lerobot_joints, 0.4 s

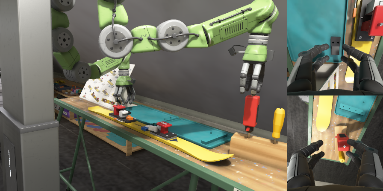R joints 34 5 81 27 116 153 66, 474 -464 1111, -2 2 -100, 96 27 -1, 61, tips 18 -38 146, 18 39 146, -18 39 146, -18 -39 146. L joints 10 -1 25 85 132 141 117, 473 235 924, 0 -11 -99, -100 1 0, 33, tips 18 25 146, 18 -24 146, -18 -24 146, -18 24 146. Torso joints 833. Base. Camera -359 -856 1249, 65 73 -20, 75 -66 4
{"right_j1.pos": 34.3, "right_j2.pos": 5.0, "right_j3.pos": 80.9, "right_j4.pos": 27.4, "right_j5.pos": 116.1, "right_j6.pos": 152.7, "right_j7.pos": 66.4, "right_grip.pos": 49, "right_thumb_x.pos": 17.9, "right_thumb_y.pos": -38.3, "right_thumb_z.pos": 146.2, "right_index_x.pos": 18.4, "right_index_y.pos": 38.9, "right_index_z.pos": 146.4, "right_middle_x.pos": -18.4, "right_middle_y.pos": 38.6, "right_middle_z.pos": 146.1, "right_ring_x.pos": -18.4, "right_ring_y.pos": -38.9, "right_ring_z.pos": 146.0, "left_j1.pos": 9.5, "left_j2.pos": -1.3, "left_j3.pos": 24.8, "left_j4.pos": 85.1, "left_j5.pos": 131.5, "left_j6.pos": 141.4, "left_j7.pos": 117.3, "left_grip.pos": 26, "left_thumb_x.pos": 18.4, "left_thumb_y.pos": 24.9, "left_thumb_z.pos": 146.1, "left_index_x.pos": 18.4, "left_index_y.pos": -23.8, "left_index_z.pos": 145.9, "left_middle_x.pos": -18.4, "left_middle_y.pos": -23.8, "left_middle_z.pos": 146.0, "left_ring_x.pos": -18.4, "left_ring_y.pos": 24.2, "left_ring_z.pos": 145.9, "t1.pos": 832.9, "forward.pos": 0.0, "left.pos": 0.0, "turn_left.pos": 0.0}

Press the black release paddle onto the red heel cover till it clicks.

{"right_j1.pos": 34.3, "right_j2.pos": 5.0, "right_j3.pos": 80.9, "right_j4.pos": 27.4, "right_j5.pos": 116.1, "right_j6.pos": 152.7, "right_j7.pos": 66.4, "right_grip.pos": 49, "right_thumb_x.pos": 17.9, "right_thumb_y.pos": -39.1, "right_thumb_z.pos": 146.1, "right_index_x.pos": 18.4, "right_index_y.pos": 39.3, "right_index_z.pos": 146.3, "right_middle_x.pos": -18.4, "right_middle_y.pos": 38.9, "right_middle_z.pos": 146.1, "right_ring_x.pos": -18.4, "right_ring_y.pos": -39.1, "right_ring_z.pos": 146.0, "left_j1.pos": 9.5, "left_j2.pos": 0.1, "left_j3.pos": 19.6, "left_j4.pos": 84.5, "left_j5.pos": 137.5, "left_j6.pos": 132.9, "left_j7.pos": 123.4, "left_grip.pos": 28, "left_thumb_x.pos": 18.4, "left_thumb_y.pos": 26.1, "left_thumb_z.pos": 146.3, "left_index_x.pos": 18.4, "left_index_y.pos": -25.7, "left_index_z.pos": 146.0, "left_middle_x.pos": -18.4, "left_middle_y.pos": -26.4, "left_middle_z.pos": 146.2, "left_ring_x.pos": -18.4, "left_ring_y.pos": 26.1, "left_ring_z.pos": 146.0, "t1.pos": 833.0, "forward.pos": -0.2, "left.pos": 0.0, "turn_left.pos": 0.0}
